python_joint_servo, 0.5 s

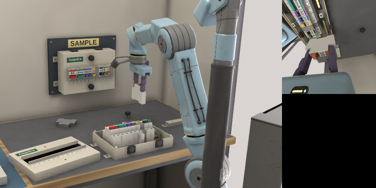R joints -8 17 -36 89 -17 92 53, 499 -153 210, 1 0 -100, 95 -32 1, 44. Torso joints 393. Base. Camera -511 980 621, 63 -72 -28, -75 -66 4
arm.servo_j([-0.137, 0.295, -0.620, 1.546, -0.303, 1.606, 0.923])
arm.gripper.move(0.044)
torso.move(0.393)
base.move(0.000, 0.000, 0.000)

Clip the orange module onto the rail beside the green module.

arm.servo_j([-0.129, 0.213, -0.629, 1.895, -0.213, 1.265, 0.946])
arm.gripper.move(0.034)
